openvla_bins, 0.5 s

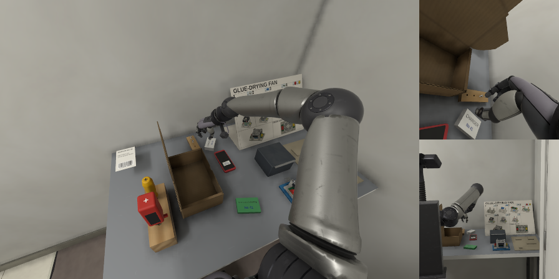R -18 -13 687, 2 61 79, -96 -22 19, 15, tips 13 20 105, 13 59 106, 6 36 62, -8 34 55. Base. Head -27 44. Camera 595, 0 -72 -70

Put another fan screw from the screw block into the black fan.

95 120 174 109 168 177 28 128 128 128 128 127 128 128 128 128 128 128 128 128 128 128 128 128
